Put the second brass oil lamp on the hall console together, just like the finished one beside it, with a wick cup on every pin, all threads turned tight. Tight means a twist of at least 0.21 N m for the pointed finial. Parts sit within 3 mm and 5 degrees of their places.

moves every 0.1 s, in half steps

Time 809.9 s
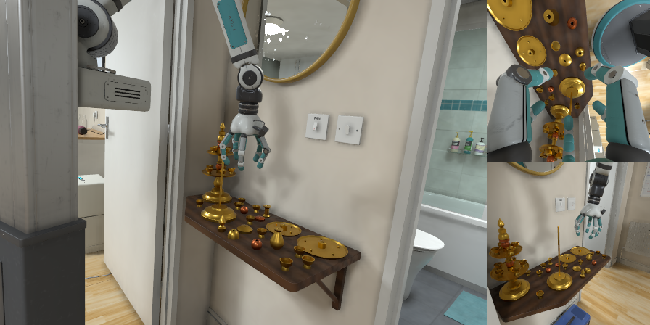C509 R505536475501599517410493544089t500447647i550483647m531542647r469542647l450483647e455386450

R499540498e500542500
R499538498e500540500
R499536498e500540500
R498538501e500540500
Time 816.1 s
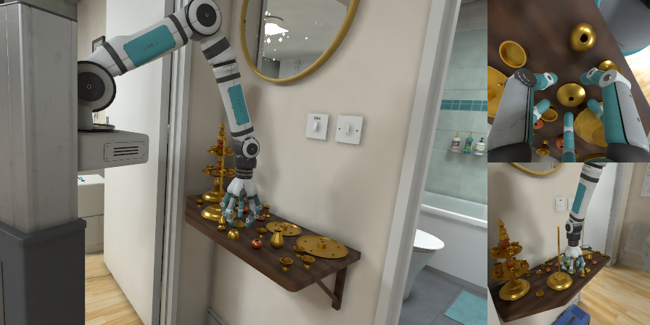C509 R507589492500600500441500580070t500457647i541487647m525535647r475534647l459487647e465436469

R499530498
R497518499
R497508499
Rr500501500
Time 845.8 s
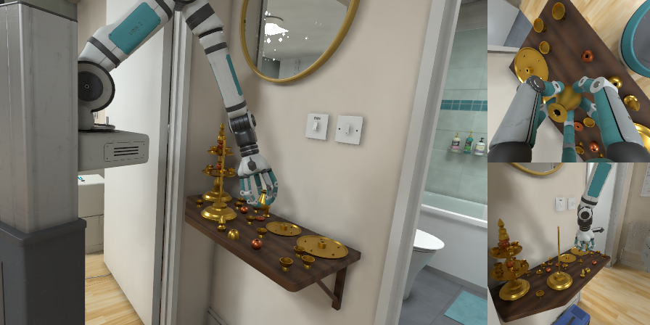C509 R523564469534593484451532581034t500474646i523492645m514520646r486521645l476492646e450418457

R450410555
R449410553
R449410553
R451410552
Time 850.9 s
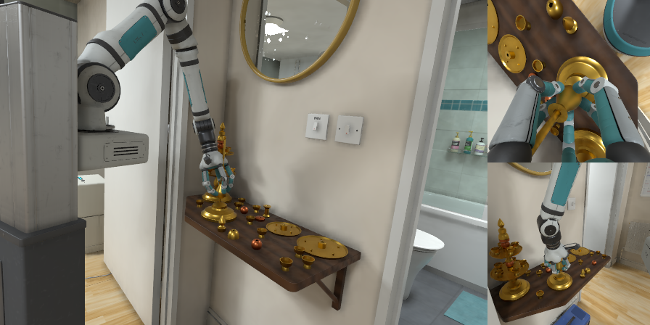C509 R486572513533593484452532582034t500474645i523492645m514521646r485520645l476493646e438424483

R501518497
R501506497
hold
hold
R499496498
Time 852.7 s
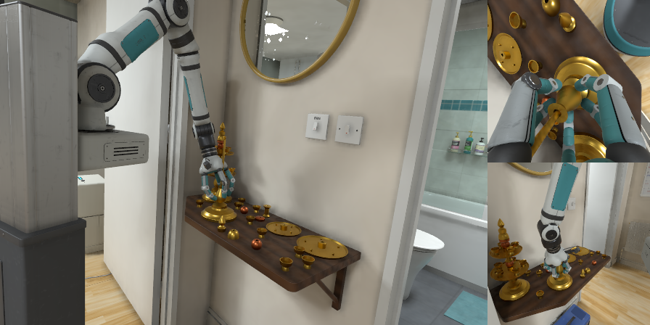C509 R486575513533593484452532582045t500469645i528491645m517525646r482524645l472491645e439426485

Rt500499501i503499501m502502501r499502501l497499501
Rm502502501r499502501
Rt500499501
Ri501500501
R501498497
R501484497i501500500
R499466498
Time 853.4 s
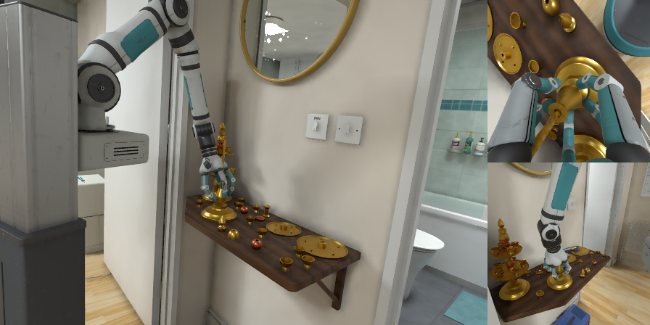C509 R486574513533593484452532582050t500467646i531490647m519527646r481527646l469490646e438425484

R489442500
R476426504i499500500m500499500
R446438506t500504500i496501500m498496500r502497500l503501500
R418468503500500500500l504501500
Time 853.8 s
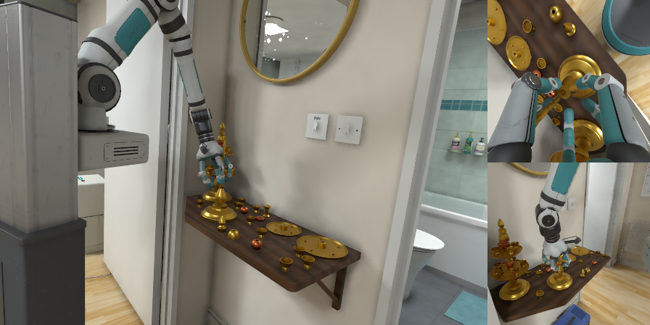C509 R480561514533593484452531582049t500467646i531490646m519526646r481526646l469490646e430417477

R428498471501498502500t500505499i494502498m496494498r504494498l507502498
R460514435503498503500t500500501i500500501m499500500r500500501l500500501
R508520414504498505500t500501500i499501500m499499500r501499500l501500500
R544520413504500505500t500508497i489504496m493491496r507491496l511503496
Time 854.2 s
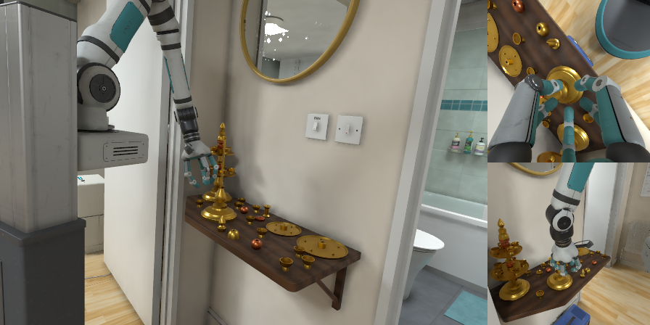C509 R472562503533594486450529581042t500471647i528491646m516523646r483524646l473491646e427413472

R570520421505500507500t500501500i499500500m500500501r500500501l500500501
R582518433503500507500i502499501r499501501l498499501
R591518443502500505500m504505502
R594516450502500505500i503499501
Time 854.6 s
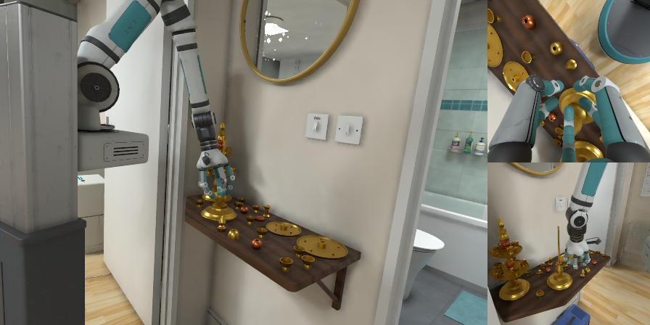C509 R486566490528595489449525582038t500473646i525491646m515521646r484522646l474492646e439415466

R594516456502500505500t500499500
R596516460502500504500
R598518463502500504500
R598518465502500505500
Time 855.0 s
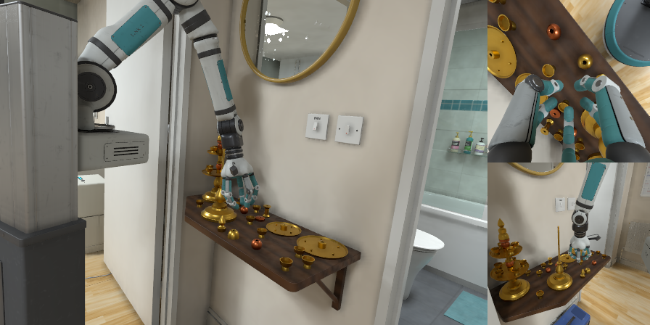C509 R507571482524597490448521583041t500471646i527491646m517523646r483523646l473491647e452421462

R599516467502500505500
R597516468502500505500
R598518470502500505500
R598518470502500504500
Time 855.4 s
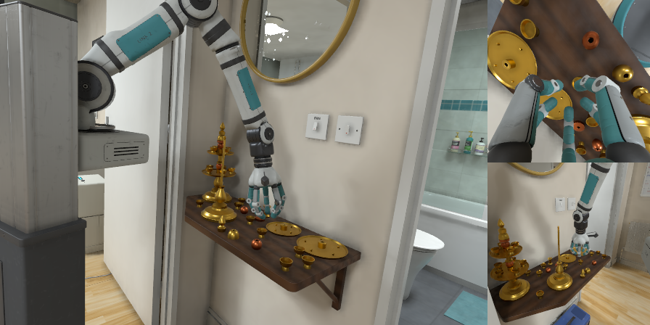C509 R531575474518598492447516583041t500471646i527491646m517523646r483523646l473491647e465431458

R600518469502500504500
R598516470502500505500
R597516472502500505500
R595516473502500504500
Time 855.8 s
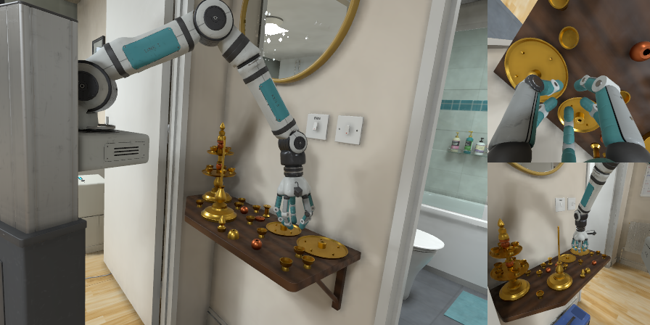C509 R552580469513599494446512583041t500471646i527491646m517523646r483523646l473491647e477443455

R583518474502500504500
R567518479
R546518486500500500500
R526516491
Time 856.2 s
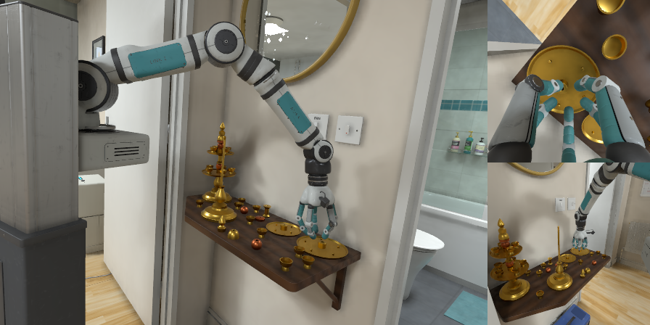C509 R568584464511599494446510583041t500471646i527491646m517523646r483523647l473491647e484457452

R511510495
R502502499502500499500
hold
hold
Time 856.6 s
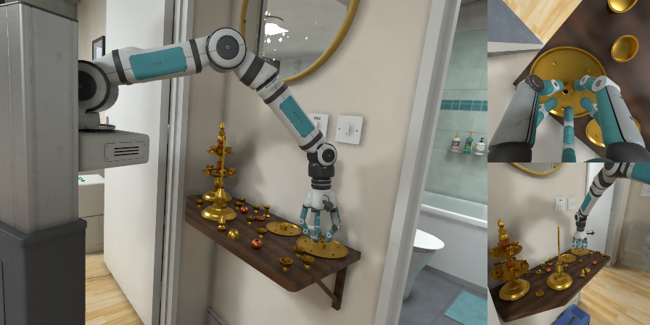C509 R569586464510599495446510584041t500471646i527491646m517523646r483523646l473491647e485459452

R497496499
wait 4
R496496502
hold
hold
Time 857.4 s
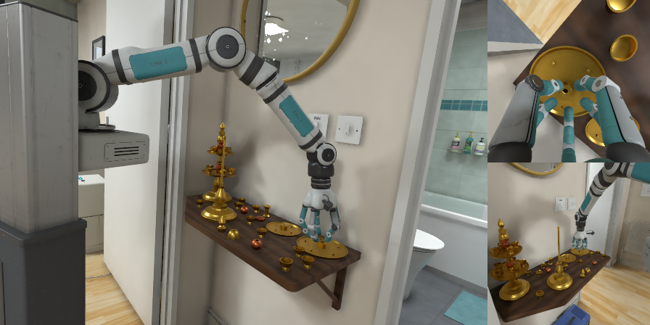C509 R569585464511599495446510583041t500471646i527491646m517523646r483523646l473491647e485458452

R497498499
hold
R497502499
R499514498
R499524498
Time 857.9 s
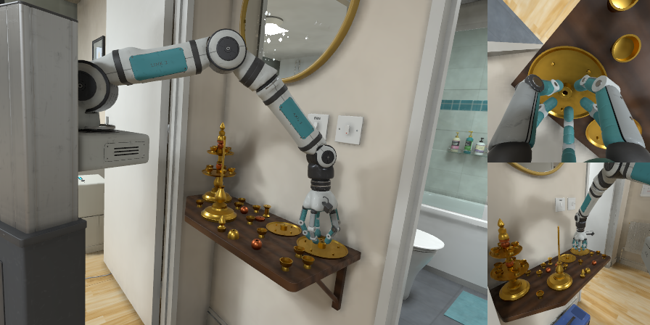C509 R569587464511599495446510583041t500471646i527491646m517523646r483523647l473491647e486460452

R499524498
R499516498t500503500i498501500m499498500r502498500l503501500
R499506498499500498500t500505500i496502500m497496500r503496500l505502500
R497500499498500496500i496502500
